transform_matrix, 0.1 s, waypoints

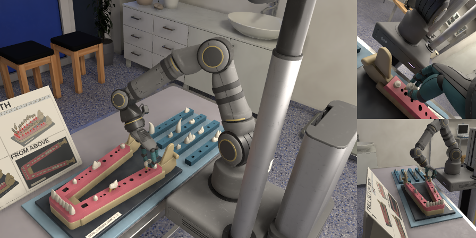R 303 123 926, 0 0 -100, -99 11 0, 14, tips 12 25 104, 21 51 106, 5 53 105. Base. Camera -247 708 1608, 51 -67 -54, -77 -64 7
matrix: -0.114 -0.993 -0.002 0.303 -0.993 0.114 -0.002 0.123 0.002 0.002 -1.000 0.926; gripper: 0.014; thumb: 0.012 0.025 0.104; index: 0.021 0.051 0.106; middle: 0.005 0.053 0.105
base: 0.000 0.000 0.000

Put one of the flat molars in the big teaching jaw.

matrix: -0.125 -0.992 -0.001 0.304 -0.992 0.125 0.002 0.122 -0.002 0.002 -1.000 0.921; gripper: 0.001; thumb: 0.014 0.033 0.102; index: 0.020 0.046 0.104; middle: 0.005 0.052 0.104
base: 0.001 0.000 0.000
